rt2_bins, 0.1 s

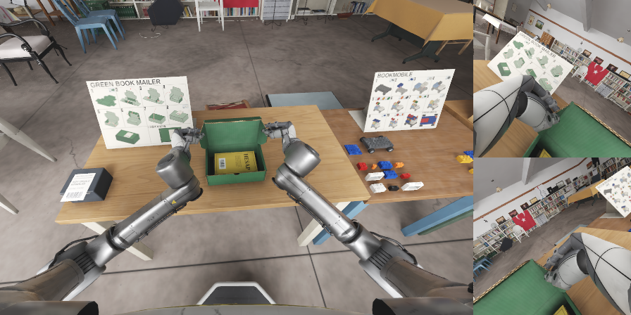R 671 -119 189, 60 67 -44, 75 -66 1, 0, tips 17 40 134, 26 57 136, 7 55 134, -11 51 131. L 647 134 190, 71 -55 -43, -61 -79 0, 0, tips 17 -41 134, 25 -58 136, 6 -56 134, -11 -53 130. Base. Head 0 50. Camera 127 0 677, 64 -1 -77, -1 -100 0

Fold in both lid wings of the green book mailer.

0 128 128 128 128 128 128 255 128 128 128 128 128 128 128 128 128 128 129 128 128 128 128 128 128 129 254 128 128 128 128 128 128 128 128 128 128 128 128 128 128 128 128 128
